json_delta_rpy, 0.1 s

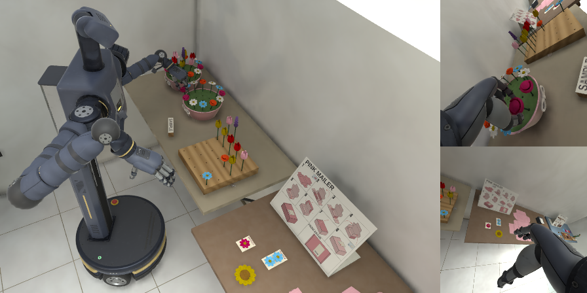R 329 -460 496, 0 0 -100, 100 0 0, 96, tips 15 -12 123, 21 106 124, 4 106 125, -13 107 122, -28 104 102. L 342 538 123, 25 3 -97, -84 50 -21, 22, tips 16 -20 124, 15 -70 125, 7 -45 63, -10 -43 56, -22 -42 51. Base. Camera 486 -1147 1321, 4 71 -70, 100 0 7

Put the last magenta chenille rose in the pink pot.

{"left": {"position": {"x": 1.1, "y": 0.3, "z": -4.2}, "rotation": {"roll": 0.3, "pitch": -0.1, "yaw": 0.0}, "grip": 0.07}}
